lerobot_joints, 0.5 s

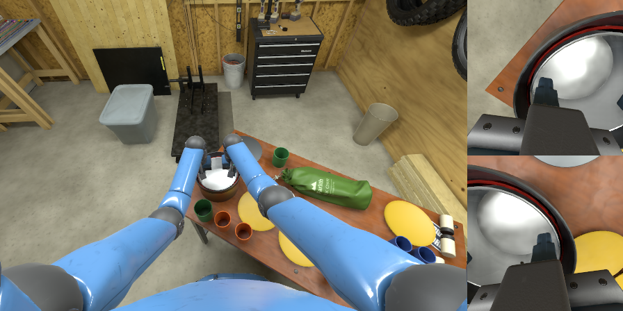R joints -23 39 42 0 -80 18, 599 4 104, 0 0 -100, 9 -100 0, 0. L joints -8 27 63 0 -90 13, 588 145 104, 0 0 -100, 9 -100 0, 0. Torso joints 784. Base. Head 0 54. Camera 103 0 927, 59 0 -81, 0 -100 0
{"right_j1.pos": -22.9, "right_j2.pos": 38.9, "right_j3.pos": 41.7, "right_j4.pos": 0.0, "right_j5.pos": -80.5, "right_j6.pos": 17.6, "right_grip.pos": 0, "left_j1.pos": -7.8, "left_j2.pos": 26.5, "left_j3.pos": 63.0, "left_j4.pos": 0.2, "left_j5.pos": -89.5, "left_j6.pos": 12.8, "left_grip.pos": 0, "t1.pos": 784.0, "forward.pos": 0.0, "left.pos": 0.0, "turn_left.pos": 0.0, "pan.pos": 0.0, "tilt.pos": 54.0}

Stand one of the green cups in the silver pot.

{"right_j1.pos": -22.8, "right_j2.pos": 37.6, "right_j3.pos": 47.0, "right_j4.pos": 0.0, "right_j5.pos": -84.5, "right_j6.pos": 17.6, "right_grip.pos": 1, "left_j1.pos": -7.9, "left_j2.pos": 26.1, "left_j3.pos": 66.5, "left_j4.pos": 0.2, "left_j5.pos": -92.6, "left_j6.pos": 13.0, "left_grip.pos": 0, "t1.pos": 784.0, "forward.pos": 0.0, "left.pos": 0.0, "turn_left.pos": 0.0, "pan.pos": 0.0, "tilt.pos": 54.0}
